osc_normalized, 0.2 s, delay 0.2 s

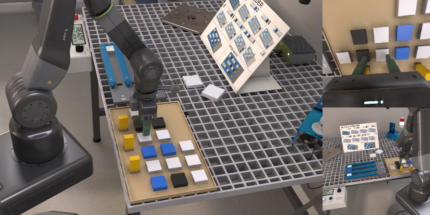R 348 -140 913, 1 2 -100, -44 -90 -2, 52. Camera -273 -863 1771, 53 56 -63, 76 -65 6

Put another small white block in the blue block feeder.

[-0.002, -0.002, 0.001, -0.006, 0.001, 0.000, 0.06]
